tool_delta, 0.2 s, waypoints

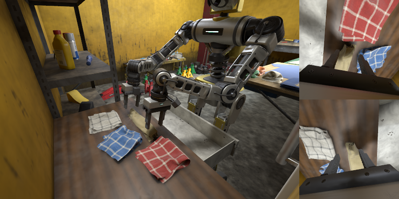R -105 380 667, -15 99 -8, 82 17 55, 59. L 12 379 496, -14 98 -9, -82 -17 -54, 59. Base. Camera 1269, -1 46 89, 100 2 0

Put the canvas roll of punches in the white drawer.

L500500500 B502500500
